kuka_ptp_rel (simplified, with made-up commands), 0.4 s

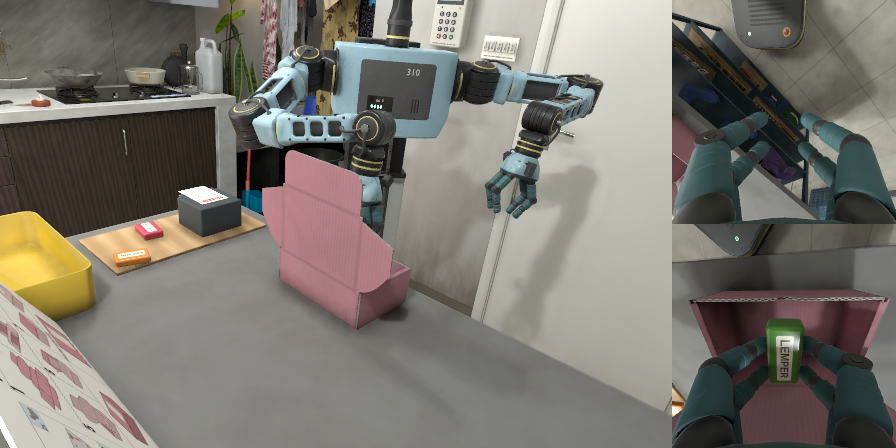R joints 64 30 -67 95 61 -104 16, 500 -133 942, 7 -12 -99, 76 65 -2, 30, tips 18 -22 131, 19 24 131, -19 23 131, -19 -23 131. L joints 77 89 -86 138 87 -72 -42, 345 255 960, 8 -21 -97, 1 98 -21, 33, tips 18 25 131, 19 -25 131, -19 -25 131, -19 24 131. Torso joints 730. Base. Camera 1325 -253 1334, -91 10 -40, 7 99 8

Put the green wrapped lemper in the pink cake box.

R: PTP_REL {A1 -0.39, A2 -0.63, A3 -0.47, A4 -0.99, A5 -0.67, A6 0.88, A7 -0.07}
R: GRIP(14.9)
L: PTP_REL {A1 -0.05, A2 0.06, A3 -0.05, A4 -0.17, A5 0.06, A6 0.10, A7 -0.24}
L: GRIP(33.8)
